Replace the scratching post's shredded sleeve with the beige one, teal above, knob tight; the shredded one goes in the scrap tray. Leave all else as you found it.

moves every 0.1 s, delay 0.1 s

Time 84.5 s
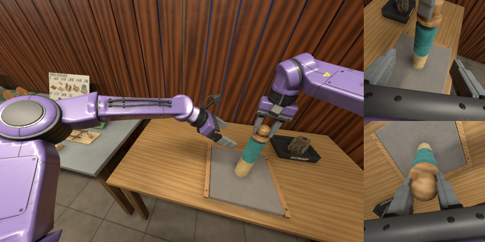C538 R575578336500600500412500547040e609534261 L546581336584554499499500400094e424539301

R499506500
R499510500500504500500
R499511500500523500500
R499507500500545500500
R499502500500564500500
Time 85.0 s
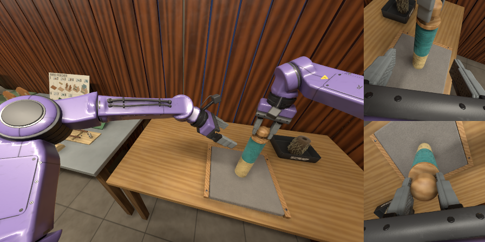C538 R575580336500600500415500552040e610535261 L546581336584554499499500400094e424539301

R498502500500573500500
R498502500500576501500
R498502500500577501500
R498502500500577501500
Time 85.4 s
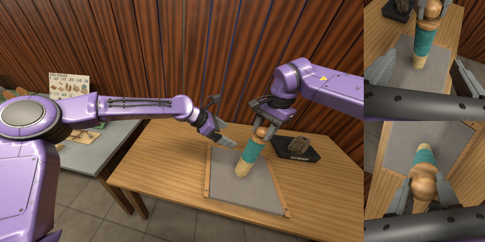C538 R575580336500600500470500595040e610535261 L546581336584554499499500400094e424539301

R498502500500577500500
R498502500500577500500
R498502500500577500500
R498502500500577500500
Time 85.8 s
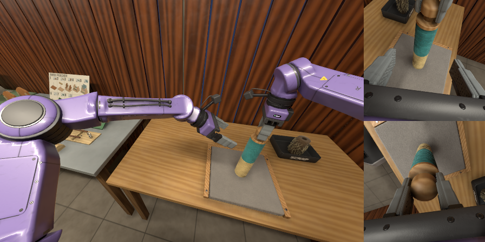C538 R575580336500600500550500587040e610535261 L546581336584554499499500400094e424539301

R498502501500577500500
R498502501500577500500
R498502501500577500500
R498502501500577500500
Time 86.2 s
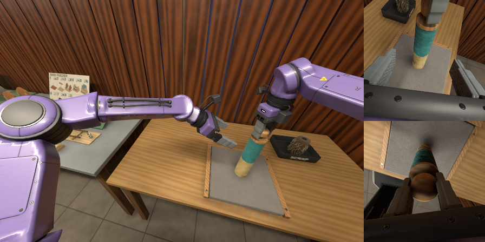C538 R575580336500600500598500521040e611536261 L546581336584554499499500400094e424539301

R498502501500577500500
R498502501500577500500
R499502501500577501500
R499502501500577501500
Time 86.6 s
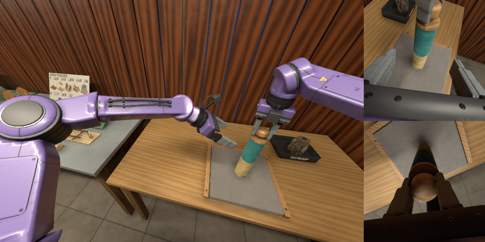C537 R575580336500600500582500442040e611536262 L546581336584554499499500400094e424539301

R499502501500577501500
R499502501500577501500
R499502501500577500500
R499502501500577500500
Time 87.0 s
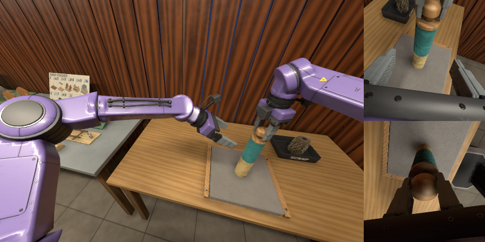C537 R575581336500600500512500401040e611537262 L546581336584554499499500400094e424539301

R499502501500577500500
R499502501500577500500
R499502501500573500500
R499502501500554500500
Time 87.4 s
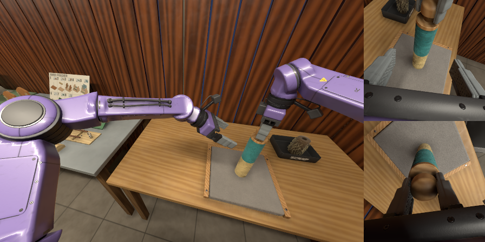C538 R575581336500600500435500424040e612537262 L546581336584554499499500400094e424539301

R499502501500532500500
hold
hold
hold
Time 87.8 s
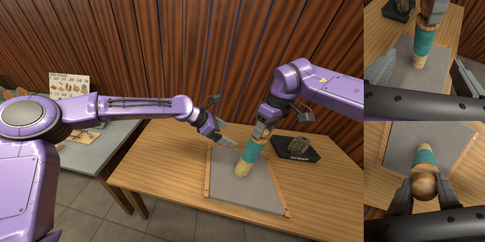C538 R575581336500600500408500462040e612538262 L546581336584554499499500400094e424539301

hold
R499502501500500500516
hold
hold
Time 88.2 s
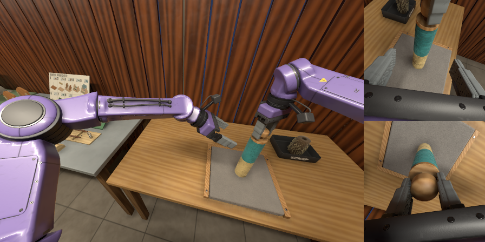C538 R575581336500600500407500463056e612538262 L546581336584554499499500400094e424539301

hold
R499500499500488500500
R499500500500465500500
R499500500500444500500
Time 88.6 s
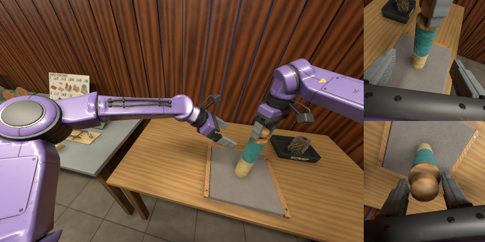C538 R575581336500600500408500461056e612538262 L546581336584554499499500400094e424539301

R499500500500431500500
R499500500500426500500
R499500500500424500500
R499500500500424500500
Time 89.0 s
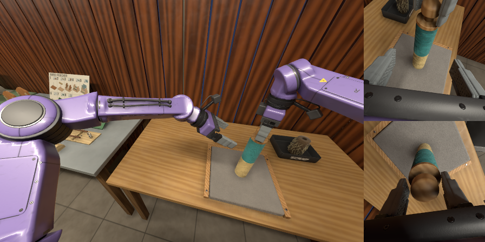C538 R575581336500600500451500413056e612537262 L546581336584554499499500400094e424539301

R499500500500424500500
R499499500501424500500
R498499500501423500500
R498499500501423500500
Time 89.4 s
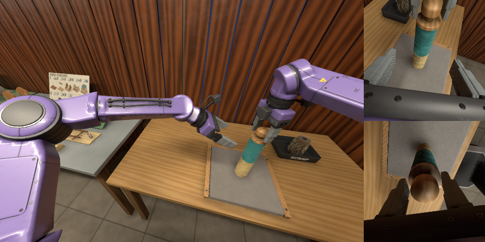C538 R575581336500600500531500405056e611537262 L546581336584554499499500400094e424539301

R499500500500423499500
R499500500500424499500
R499500500500424500500
R499500500500424500500
